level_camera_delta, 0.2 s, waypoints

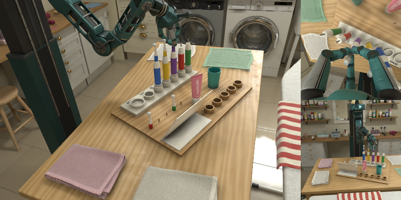R 67 414 1005, 23 96 18, -76 29 -58, 5, tips 0 -9 151, 9 5 152, -12 7 151. Base. Camera 635, -5 58 82, 100 8 0

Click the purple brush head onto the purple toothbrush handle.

R499503500500502500495t500503498i494497497m505497497 B500500500
